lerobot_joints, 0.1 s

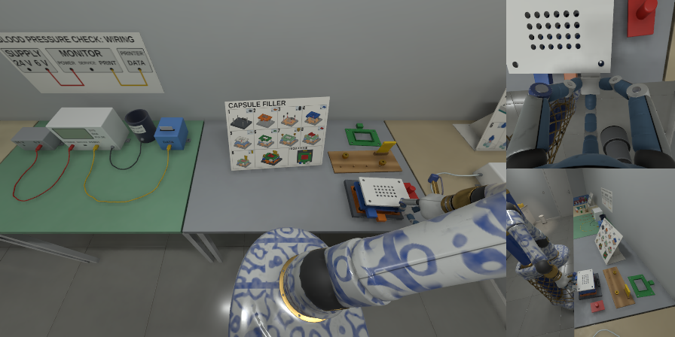R joints 85 26 18 116 13 34 45, 273 -380 113, 28 1 -96, -55 -82 -16, 21, tips 0 -23 145, 19 11 145, -9 5 140. Torso joints 587. Base. Head 0 55. Camera 12 151 750, 57 0 -82, 0 -100 0
{"j1.pos": 84.7, "j2.pos": 26.5, "j3.pos": 18.2, "j4.pos": 116.1, "j5.pos": 13.2, "j6.pos": 33.6, "j7.pos": 45.2, "grip.pos": 15, "thumb_x.pos": 0.0, "thumb_y.pos": -22.6, "thumb_z.pos": 144.9, "index_x.pos": 19.2, "index_y.pos": 11.3, "index_z.pos": 144.6, "middle_x.pos": -9.2, "middle_y.pos": 5.4, "middle_z.pos": 140.5, "t1.pos": 586.6, "forward.pos": 0.0, "left.pos": 0.0, "turn_left.pos": 0.0, "pan.pos": -0.1, "tilt.pos": 55.0}

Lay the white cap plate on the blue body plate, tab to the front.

{"j1.pos": 85.2, "j2.pos": 27.3, "j3.pos": 18.5, "j4.pos": 116.3, "j5.pos": 13.8, "j6.pos": 32.7, "j7.pos": 44.3, "grip.pos": 4, "thumb_x.pos": 1.0, "thumb_y.pos": 6.4, "thumb_z.pos": 126.9, "index_x.pos": -9.9, "index_y.pos": -17.6, "index_z.pos": 116.7, "middle_x.pos": 4.8, "middle_y.pos": -2.6, "middle_z.pos": 131.5, "t1.pos": 586.7, "forward.pos": -0.1, "left.pos": -0.1, "turn_left.pos": 0.0, "pan.pos": -0.1, "tilt.pos": 55.0}
